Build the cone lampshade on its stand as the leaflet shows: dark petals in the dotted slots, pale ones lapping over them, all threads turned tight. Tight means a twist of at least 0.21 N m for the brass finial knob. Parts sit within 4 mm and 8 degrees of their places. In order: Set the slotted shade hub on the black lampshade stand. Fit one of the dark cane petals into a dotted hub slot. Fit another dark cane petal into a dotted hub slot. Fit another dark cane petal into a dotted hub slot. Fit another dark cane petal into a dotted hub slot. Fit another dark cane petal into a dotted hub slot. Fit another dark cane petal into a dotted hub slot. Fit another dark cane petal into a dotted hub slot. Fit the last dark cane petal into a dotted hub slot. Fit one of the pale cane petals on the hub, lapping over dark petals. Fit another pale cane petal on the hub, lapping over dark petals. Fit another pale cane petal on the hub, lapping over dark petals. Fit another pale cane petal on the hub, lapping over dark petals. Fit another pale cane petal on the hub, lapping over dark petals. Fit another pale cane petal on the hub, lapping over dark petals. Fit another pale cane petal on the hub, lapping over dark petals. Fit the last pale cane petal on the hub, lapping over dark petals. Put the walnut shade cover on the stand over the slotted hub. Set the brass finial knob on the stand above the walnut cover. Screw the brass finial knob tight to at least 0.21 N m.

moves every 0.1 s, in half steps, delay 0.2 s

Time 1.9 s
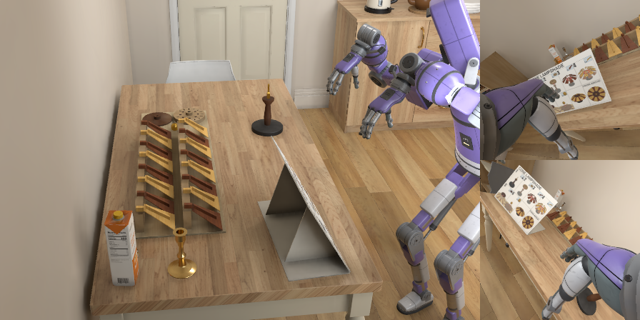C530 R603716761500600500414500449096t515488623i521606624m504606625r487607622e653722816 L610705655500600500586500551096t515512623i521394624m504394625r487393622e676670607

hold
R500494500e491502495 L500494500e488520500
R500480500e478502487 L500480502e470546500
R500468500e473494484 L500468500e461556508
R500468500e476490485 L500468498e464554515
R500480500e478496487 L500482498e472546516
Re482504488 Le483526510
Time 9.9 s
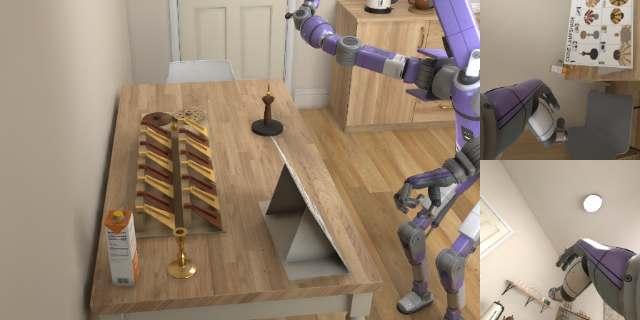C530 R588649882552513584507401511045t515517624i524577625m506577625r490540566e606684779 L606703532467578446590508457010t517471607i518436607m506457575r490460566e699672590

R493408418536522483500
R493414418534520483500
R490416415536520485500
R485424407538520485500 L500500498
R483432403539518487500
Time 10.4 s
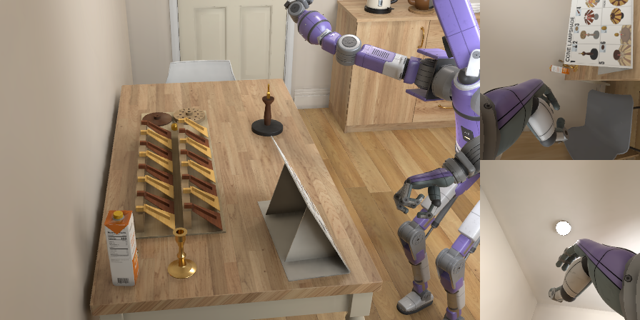C530 R587622859567478571490403480045t515517624i524577625m506577625r490540566e605682777 L606703532467578446590508457010t517471607i518436607m506457575r490460566e699672590

R482438398540516486500
R479442396541516488500
R477446394541516488500
R479456406537514489500
R488476443523510493500
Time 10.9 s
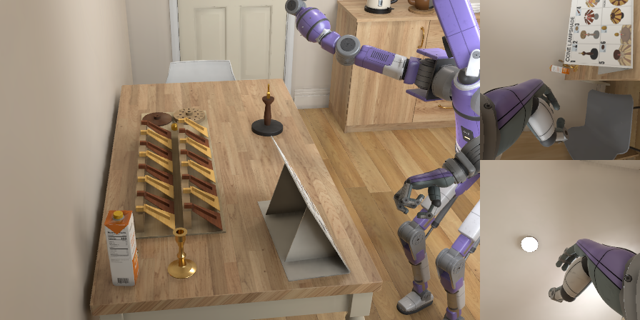C530 R582604831573448546473418450045t515517624i524577625m506577625r490540566e605681775 L606703531467578446590508457010t517471607i518436607m506457575r490460566e699672591

hold
R500500500
hold
R497498490504500499500
R485488450520506495500
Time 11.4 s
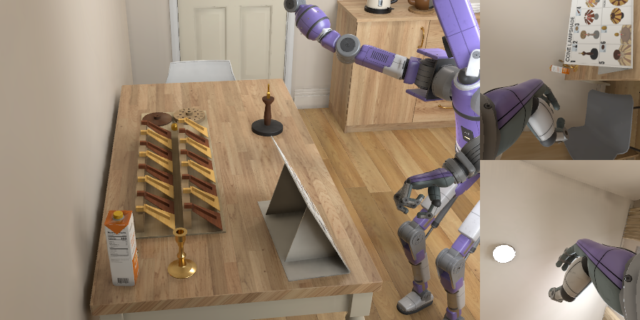C530 R580599820573440533467427440045t515517624i524577625m506577625r490540566e605681775 L606703531467578446590508457010t517471607i518436607m506457575r490460566e699672591

R473482409535510489500e494496489
R466482390543512488500
R466484384545512488500
R466494386545512488500
R464506386547512487500
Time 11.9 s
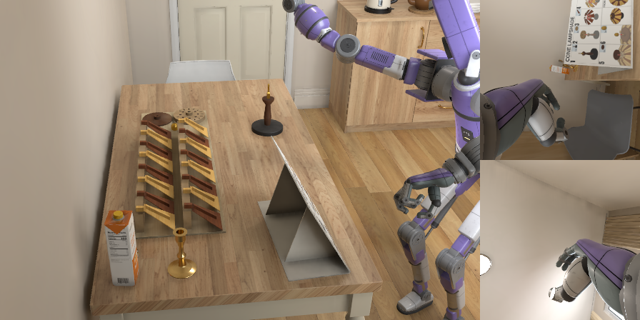C530 R573595799569429511457447427045t515517624i524577625m506577625r490540566e604679772 L606704531467578446590508457010t517471607i518436607m506457575r490460566e699672591

R460516386547512487500
R460524390547512487500
R460532390549512487500
R459538395549510487500
R460548401548510485500
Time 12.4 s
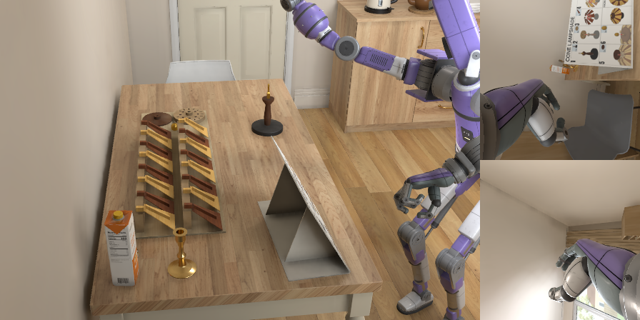C530 R563598767560425472445487417045t515517624i524577625m506577625r490540566e603680770 L606703531467578446590508457010t517471607i518436607m506457575r490460566e699672591

R460558405548510485500
R459564409548510485500
R457570411548510485500
R461578421550512485500
R462588429550512483500
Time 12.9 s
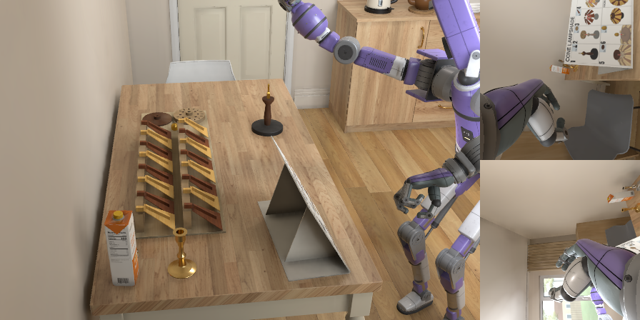C530 R551614739546439436439531427045t515517624i524577625m506577625r490540566e602680767 L606703531467578446590508457010t517471607i518436607m506457575r490460566e699672591

R463590435550512483500
R463594438550510485500
R465600450550512485500
R468606462552512485500
R469612468552514485500
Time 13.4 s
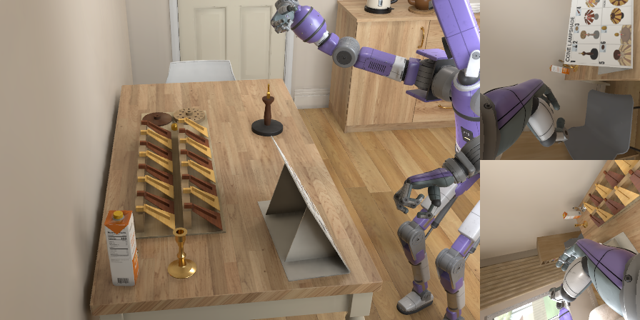C530 R540639719531470410441568457045t515517624i524577625m506577625r490540566e601681765 L606703531467578446590508457010t517471607i518436607m506457575r490460566e699672591

R472610472550514485500
R475614481554514484500
R477614493555514486500
R480618503557514486500
R481618509559516488500
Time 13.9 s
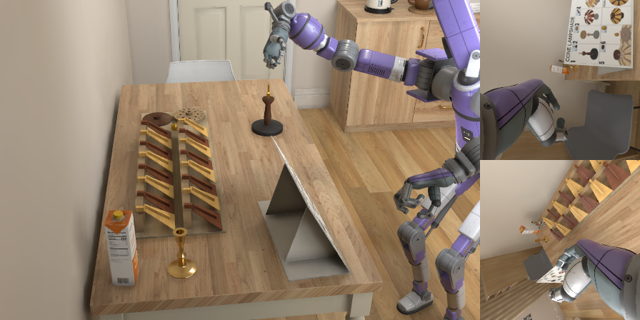C530 R532668712519509402448586498045t515517624i524577625m506577625r490540566e600683762 L606703531467578446590508457010t517471607i518436607m506457575r490460566e699672591

R484614518559516490500
R488612528559516490500e493522481
R489612538561516491500
R492608544564516493500
R495604551566514495500
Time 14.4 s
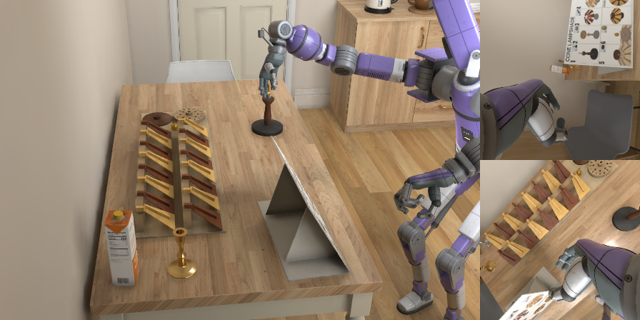C530 R527705718508562422463575555045t515517624i524577625m506577625r490540566e599689758 L606703531467578446590508457010t517471607i518436607m506457575r490460566e699672591

R498598557568514497500
R499592567573512502500
R499578567569510504500
R502562558557508504500e499520496
R502544540543504502500e501506496
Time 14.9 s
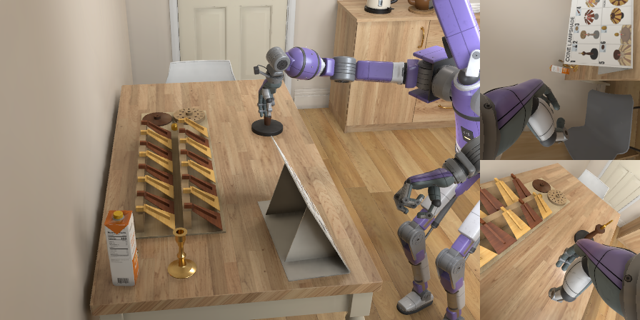C530 R525733735502597474474526593045t515517624i524577625m506577625r490540566e598697755 L606703531467578446590508457010t517471607i518436607m506457575r490460566e699672591

R501522522522502501500e499502496
R501506506506500501500
hold
R500500500500500500500
hold
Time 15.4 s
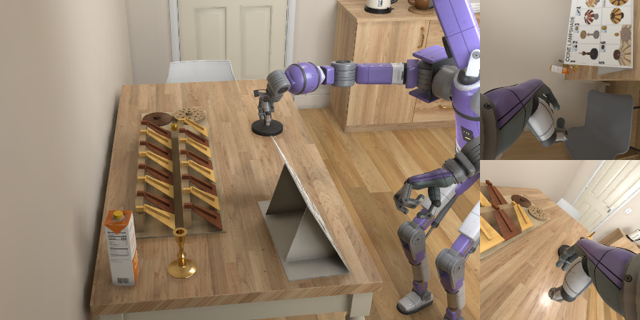C530 R526741744500600500477500597045t515517624i524577625m506577625r490540566e598698755 L606703531467578446590508457010t517471607i518436607m506457575r490460566e699672591

hold
hold
B501498500
B502495499
B504492498
L498500502 B505488498
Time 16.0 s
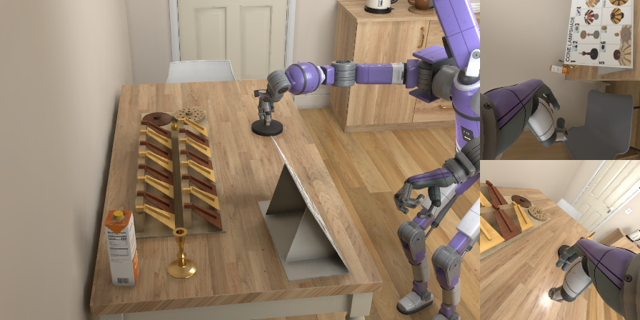C530 R525741744500600500477500597045t515517624i524577625m506577625r490540566e597698756 L606703531467578446590508457010t517471607i518436607m506457575r490460566e698672591

B507485498
L500500502500498500500 B508482497
B509479497
B510477496
B512474496
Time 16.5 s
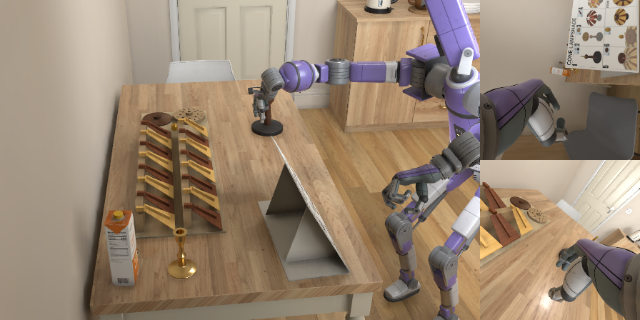C530 R519741751500600500478500597045t515517624i524577625m506577625r490540566e590698762 L597704538467578446590509457010t517471607i518436607m506457575r490460566e690672597

B513472495
B514470495
B515467495
B516465495
B516464494
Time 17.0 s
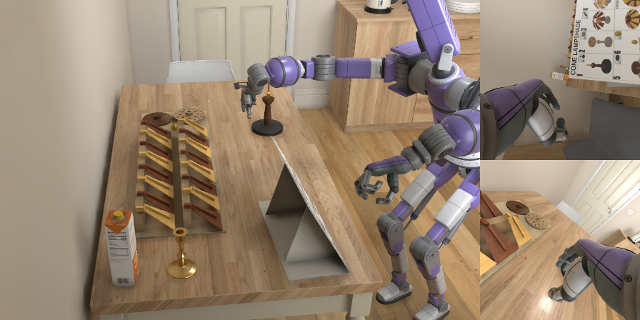C530 R506741764500600500479500598045t515517624i524577625m506577625r490540566e577698775 L580704549466578447589509455010t517471607i518436607m506457575r490460566e673672607

B517463493
B517462494
B517462494
B517460494
B517461493
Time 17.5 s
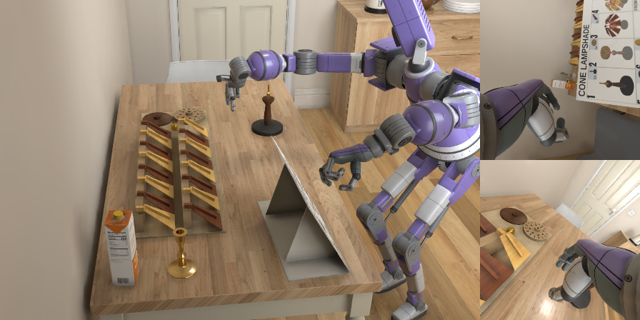C530 R489741781500600500481500598045t515517624i524577625m506577625r490540566e560698791 L559704565465578448588508453010t517471607i518436607m506457575r490460566e653672621

B518460493
B518461493
B517462494
L502500498 B517463494
B516465495
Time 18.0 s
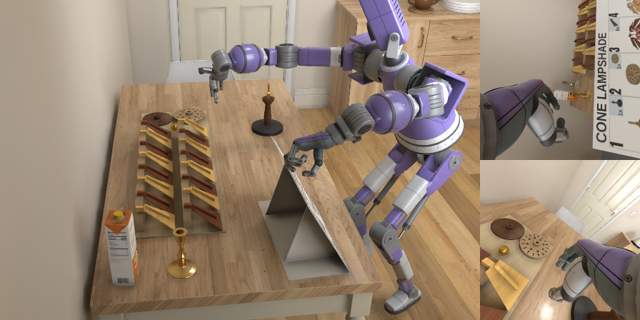C530 R471741801500600500484500599045t515517624i524577625m506577625r490540566e543698808 L536704583464578449587508451010t517471607i518436607m506457575r490460566e631672636

B515466495
B514468495
B514470495
B513472495
B512474495
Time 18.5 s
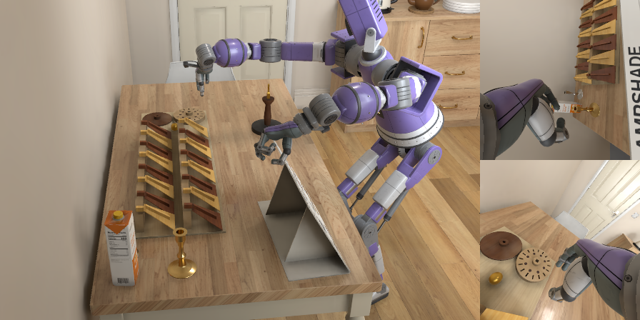C530 R457741818500600500486500599045t515517624i524577625m506577625r490540566e529698823 L517703599462578449586508449010t517471607i518436607m506457575r490460566e614672650

B510477496
B509479497
B508482497
B507486498
B505489498
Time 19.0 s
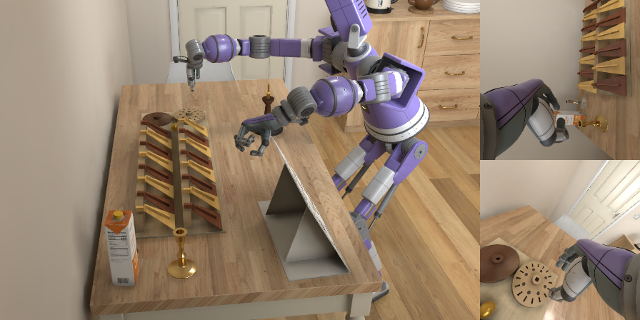C530 R447741830500600500487500599045t515517624i524577625m506577625r490540566e519698834 L503703610462578450585508448010t517471607i518436607m506457575r490460566e602672659

L502500498 B503492499
B502496499
hold
hold
hold
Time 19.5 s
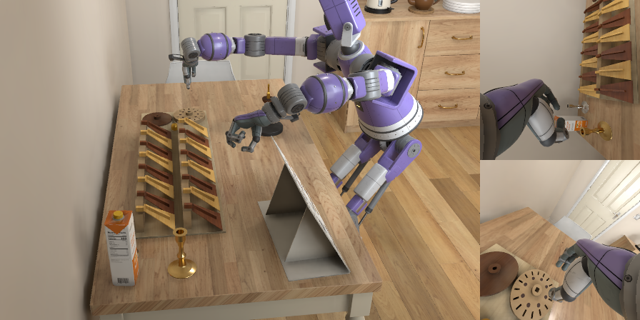C530 R443741834500600500488500599045t515517624i524577625m506577625r490540566e516698837 L498703614461578450585508448010t517471607i518436607m506457575r490460566e598672662

hold
hold
hold
R498532500
R498564502
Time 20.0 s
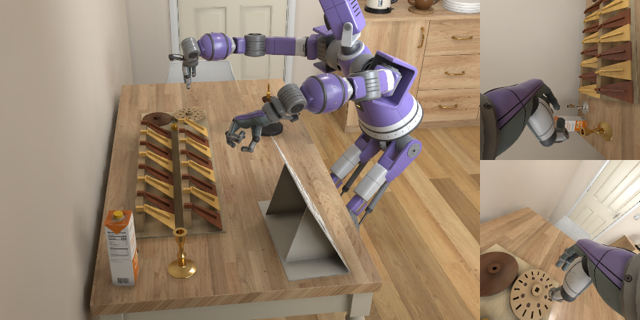C530 R443741834500600500488500599045t515517624i524577625m506577625r490540566e517698837 L498703614461578450585508447010t517471607i518436607m506457575r490460566e598672662

R497586505
R497588505
R498574502
R500554500
R500532500
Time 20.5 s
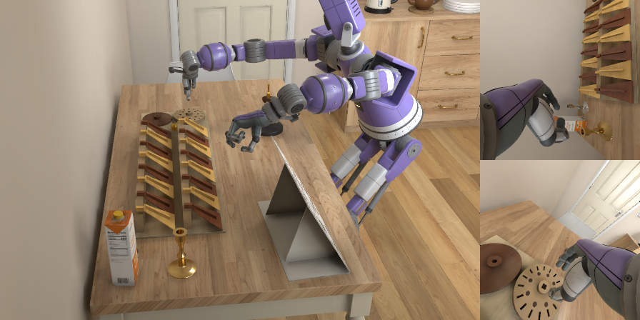C530 R443760835500600500488500599045t515517624i524577625m506577625r490540566e517707834 L498703614461578450585508447010t517471607i518436607m506457575r490460566e598672662

R500516500
R500508500
hold
hold
hold
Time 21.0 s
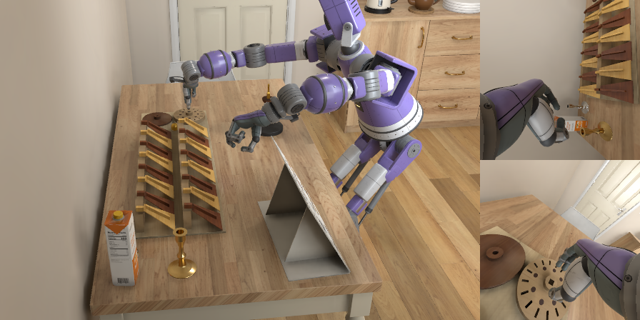C530 R443766835500600500488500599045t515517624i524577625m506577625r490540566e517709833 L498703614461578450585508447010t517471607i518436607m506457575r490460566e598672662

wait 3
R502514502
R504530501
R504538501
R500536500500502500500t500503500i500497500m500497500
R500528500i500499500m500499500
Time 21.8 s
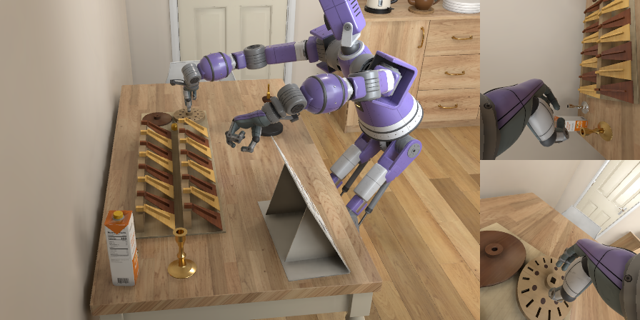C530 R443771835500600500488500599045t515517624i524577625m506577625r490540566e517711833 L498703614461578450585508447010t517471607i518436607m506457575r490460566e598672662

R500518500t500507499i500497499m500497499r500500498
R500512500t500504500i500496500m500496500r501500500
R500506500t500504500i500493500m500490500r500500501
Rt500503500i500496500m500496500r500500501
Rt500503500i500496500m500495500
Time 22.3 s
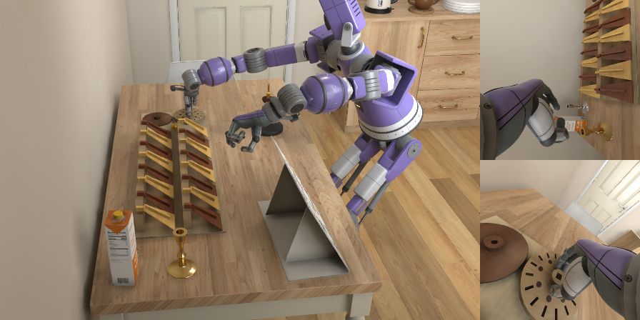C530 R443776835500600500489500599033t515523624i524571625m506571625r490540566e517713830 L498703614461578450585508447010t517471607i518436607m506457575r490460566e598672662

Rt500503500i500496500
Rt500503500
R500502500i500500499m500499500
Rt500508498i500498499m500497498r500500498
R502494498t501513497i499495499m500494498r500500497
R507462493500506500500m500494498r500500497
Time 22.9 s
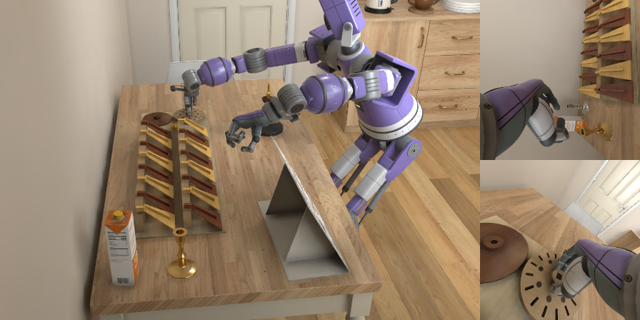C530 R443776835500600500489500599026t515526624i524567625m506567625r490540566e518713830 L498703614461578450585508447010t517471607i518436607m506457575r490460566e598672662

R518428483500514500500t501513497i499493499m500492498r500500497
R535408465500528500500r500500497
R552406450500540500500i499493498r500500497
R551422448500540500500r500500497e494458497
R548436451500536498500e491434491
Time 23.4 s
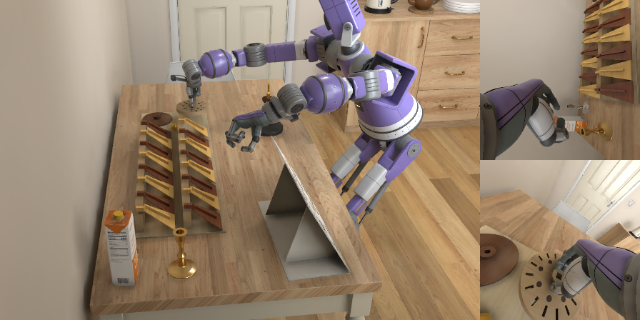C530 R450759828499600500508500600024t516527624i524566625m507566625r490540561e517707834 L498703614461578450585508448010t517471607i518436607m506457575r490460566e598672662

R544446455500536498500r500501497e492418485
R553440448500542498500e495402477
R564432439500552498500e500398470
R573426431500560498500r500501499e507400465 Le500496502
R575426429500562498500e513412466
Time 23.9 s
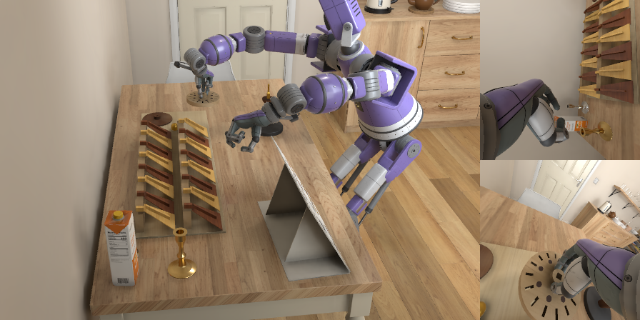C530 R465742814499600500545500589024t516527624i523566625m507566625r490541557e516685830 L498703614461578450585508448010t517471607i518436607m506457575r490460566e598671662

R577428427500564498500e516424470
R578428422498568498500e518436481
R578438422498572498500
R580442422500576498500
R578450422500578498500
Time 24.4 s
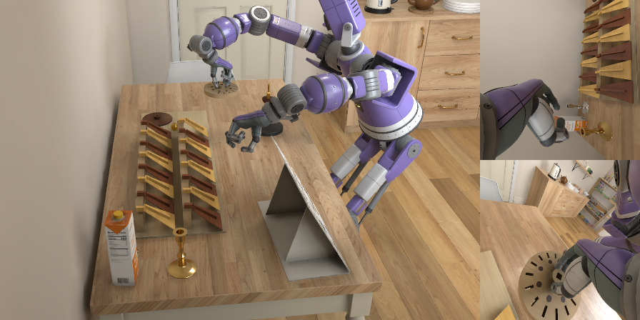C530 R485724794499600500588501548024t516527624i523566625m507566625r490542556e519666825 L498704614461578450585508447010t517471607i518436607m506457575r490460566e598671662

R575462427498580498500e510492541
R568476434498580498500e507506553
R563486443498580498500e509514561
R559492457498580498500e510526573
R555494474498580498500e518530584
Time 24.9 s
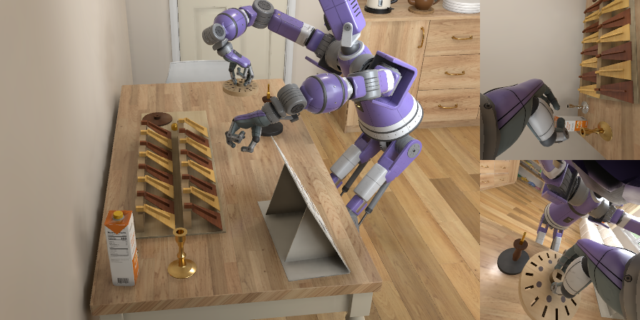C530 R505716776499600501597501477024t516527624i523566625m507566625r490542556e522664836 L498703614461578450585508447010t517471607i518436607m506457575r490460566e598671662

R551494501498580498500e530534599
R549492530498580500500e544548615
R547492564498580500500e562568627
R543496593498578498500e587578633
R535510592498566498500e592572612
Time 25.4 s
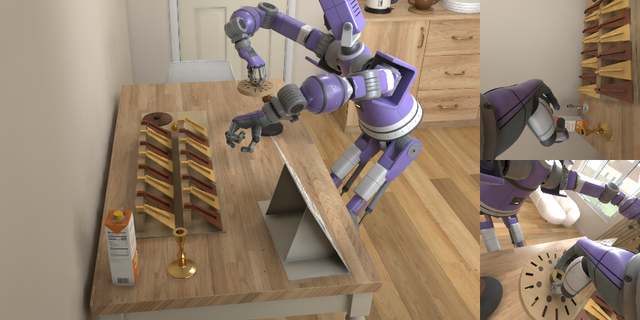C530 R519715780499600501557501418024t516527624i523566625m507566625r490542556e532676864 L498704614461578450585508447010t517471607i518436607m506457575r490460566e598671662

R524526569498548500500
R513528539500526498500
R504522516502510498500
R500512502
R500504500
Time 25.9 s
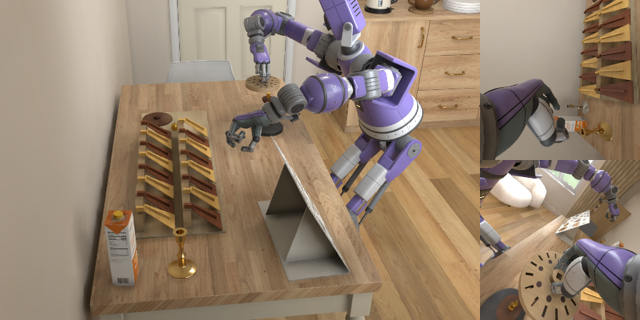C530 R525720796500600500522500402024t516527624i523566625m507566625r490542556e549689882 L498703614461578450585508447010t517471607i518436607m506457575r490460566e598671662

hold
hold
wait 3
R512500529498504500500
R524500557498506500500
R530502569498508500500
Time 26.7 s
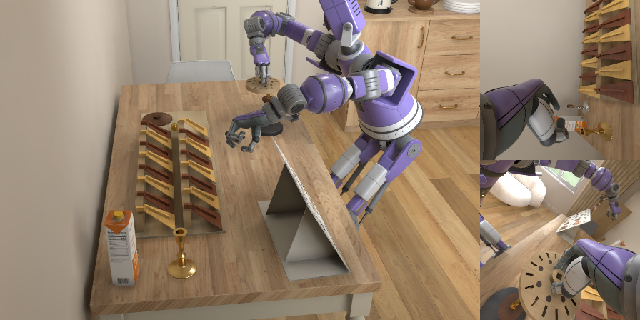C530 R525721796500600500522500402024t516527624i523566625m507566625r490542556e552690884 L498703614461578450585508448010t517471607i518436607m506457575r490460566e598671662

R527506563498510500500
R518508544
R512510527
R506512511502502500500
R501514504t500513497i500495499m499492497r500501499
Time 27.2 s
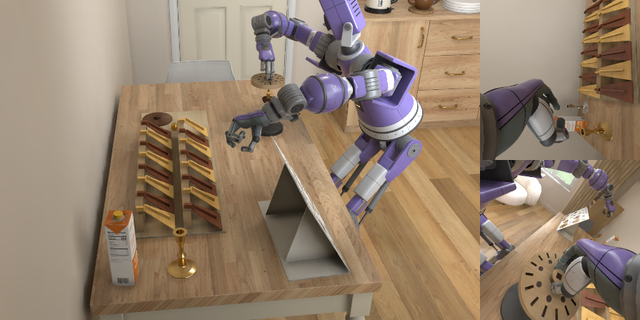C530 R531722811499600498515498401024t516527624i523566625m507566625r490542556e567699891 L498703614461578450585508447010t517471607i518436607m506457575r490460566e598671662

R500520500
R500528500
R500532500
R500534500t500512497m500493497
R500530500t500511497
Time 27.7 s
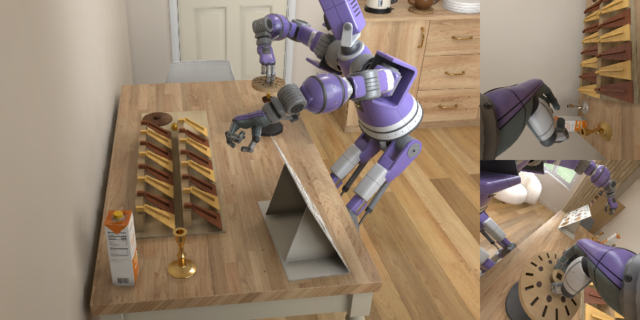C530 R531728812499600499514499401024t515527624i524566625m506566625r490543555e569700892 L498703614461578450585508447010t517471607i518436607m506457575r490460566e598671662

R500522500i499496499
R500516500
R500512500t501511497m500494498
R500510500t501512497i499495499
R500508500t501513497m500493497
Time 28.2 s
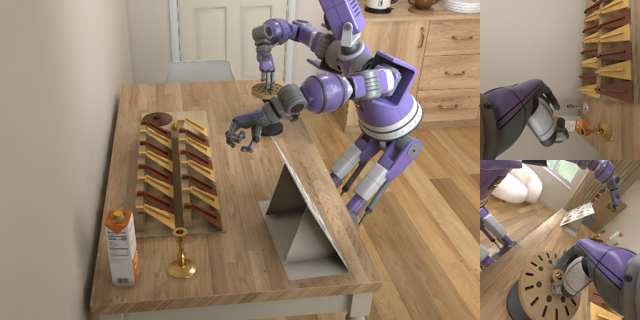C530 R532735812499600499514499401024t515527624i524566625m506566625r490543555e571700892 L498703614461578450585508447010t517471607i518436607m506457575r490460566e598671662

R500504500
hold
hold
R500508500
R500518500498500502500e506512499
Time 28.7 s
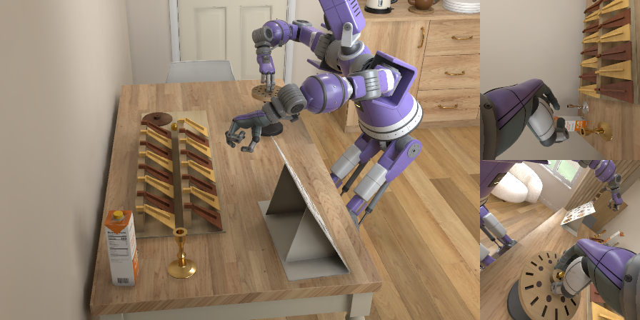C530 R532737812499600499514499401024t516527624i524566625m506566625r490543555e571700892 L498703614461578450585508447010t517471607i518436607m506457575r490460566e598671662

R500520500e508510501
R500516498t500509498i500496499m500495498
R500510498t500503500i500499500m500498500
Rt500499500i500501500m500501500
R500500500i500502500m500502500
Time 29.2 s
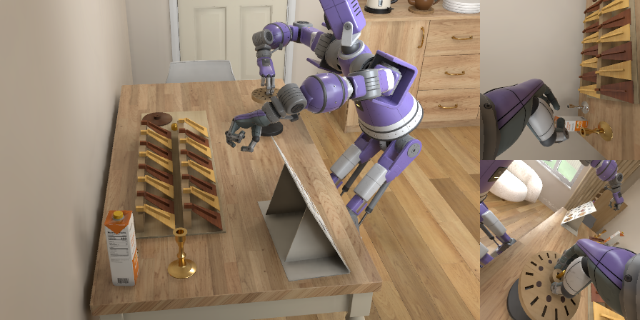C530 R532741812498600498514499401024t515526624i524566625m506566625r490543555e572701892 L498703614461578450585508447010t517471607i518436607m506457575r490460566e598671662

Rt500499500i500502500m500502500
Rt500498500i500503500m500503500
Rt500495500i500506500m500506500r500499502
R500498500t500492500i500508500m500509500r500499505
R500496500r500499506
R500492500r500499505
